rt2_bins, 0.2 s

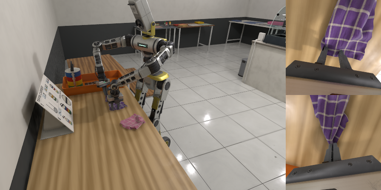R 438 -126 28, 3 25 -97, 100 0 3, 2. L 520 97 15, -2 -12 -99, -94 34 -2, 35. Base. Camera 1225 1047 760, -64 -60 -48, -68 73 0

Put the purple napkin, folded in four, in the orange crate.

0 128 128 128 128 128 128 246 130 128 128 128 129 128 164 128 128 128
